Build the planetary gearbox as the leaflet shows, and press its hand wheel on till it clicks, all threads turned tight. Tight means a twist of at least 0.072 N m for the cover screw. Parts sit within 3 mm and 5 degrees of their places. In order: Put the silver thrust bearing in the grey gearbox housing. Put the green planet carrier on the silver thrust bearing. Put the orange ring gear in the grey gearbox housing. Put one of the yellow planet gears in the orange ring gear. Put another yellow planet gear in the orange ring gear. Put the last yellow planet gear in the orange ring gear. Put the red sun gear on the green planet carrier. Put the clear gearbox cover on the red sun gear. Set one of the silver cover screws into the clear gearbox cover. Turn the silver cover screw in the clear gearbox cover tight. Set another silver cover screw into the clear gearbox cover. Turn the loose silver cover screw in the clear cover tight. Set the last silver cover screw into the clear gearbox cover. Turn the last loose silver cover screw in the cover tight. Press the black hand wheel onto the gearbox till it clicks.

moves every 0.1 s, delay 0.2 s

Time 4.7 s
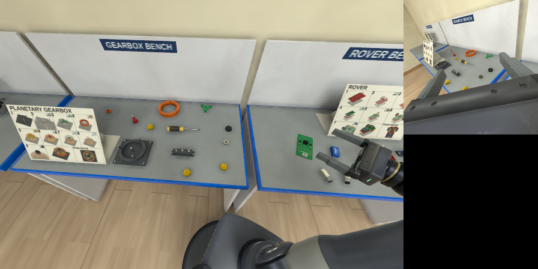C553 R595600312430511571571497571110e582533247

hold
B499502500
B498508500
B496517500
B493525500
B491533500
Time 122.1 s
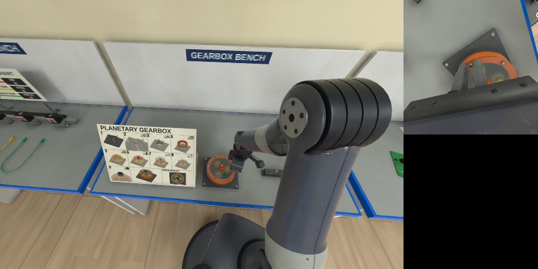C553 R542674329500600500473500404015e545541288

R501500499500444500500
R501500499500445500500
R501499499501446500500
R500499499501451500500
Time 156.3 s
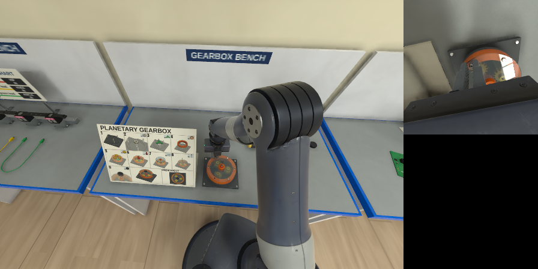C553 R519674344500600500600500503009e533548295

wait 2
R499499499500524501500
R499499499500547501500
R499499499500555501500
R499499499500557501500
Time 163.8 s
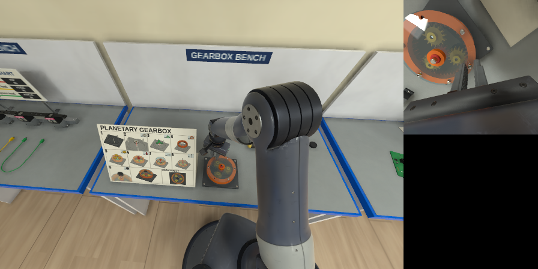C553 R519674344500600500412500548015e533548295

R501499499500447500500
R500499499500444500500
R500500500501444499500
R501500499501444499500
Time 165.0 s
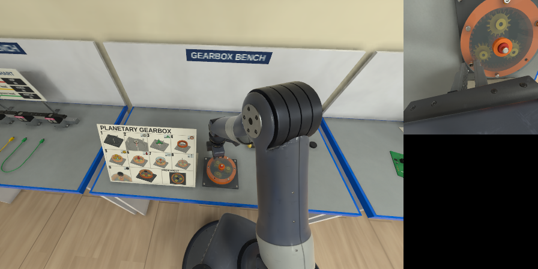C553 R519674345500600500525500403015e533548295

R501499499500445499500
R500499499500446499500
R500500499500451500500
R501500499500458500500
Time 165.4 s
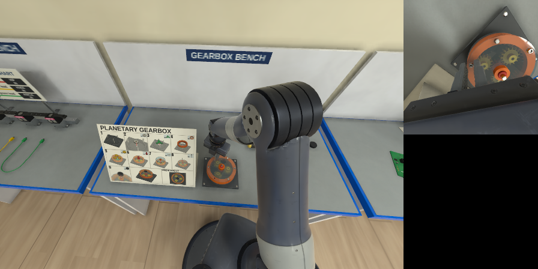C553 R519674344501600500589499454015e533548295

R501499499500475500500
hold
hold
R500500500500500500485
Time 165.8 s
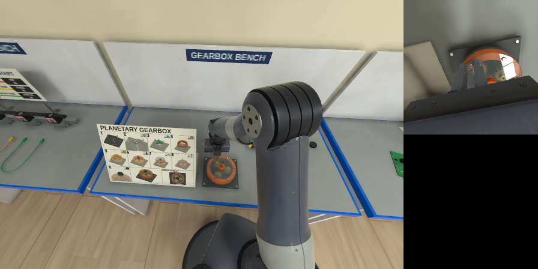C553 R519674344500600500600500502015e533548295

hold
hold
R499499499
hold
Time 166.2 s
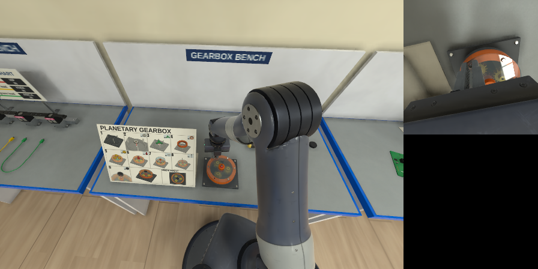C553 R519674345501600499600499502009e533548295

hold
R499499499501524501500
R499499499501547501500
R499499499500555501500
R499499499500556501500
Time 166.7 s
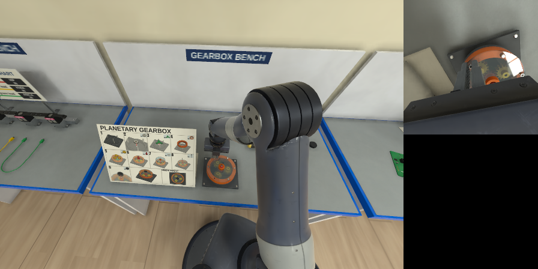C553 R519674345501600500598499479008e533548295

R499499499500556501500
R499499499500556501500
R498499499500556501500
R498499499501556501500
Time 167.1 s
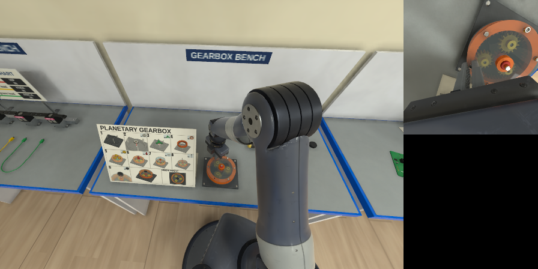C553 R519674344501600500550499413008e533548295

R498499499501557501500
R498499500500557502500
R498499500500556502500
R498499500501557501500
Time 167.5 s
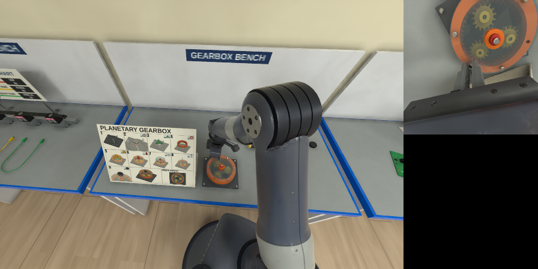C553 R519674344501600500469500405008e533548295

R498499500501556501500
R498499500501556501500
R499499500501556502500
R499499500501555502500
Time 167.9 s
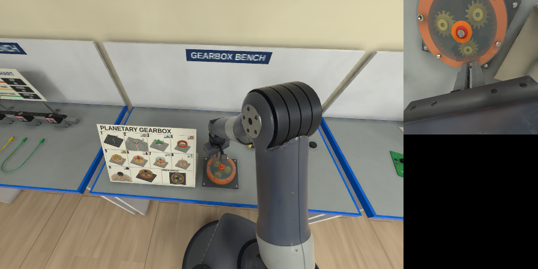C553 R519674344501600500409501459008e533548295

R499499500500551501500
R499499500500543501510
R499499500501526501507
hold
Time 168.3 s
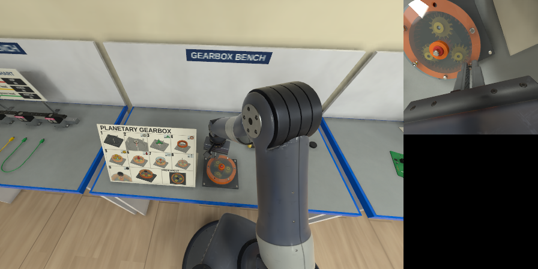C553 R519674344501600499406501535008e533548295

hold
R501500499500497500500
R501500499500477500500
R500499500500456500500
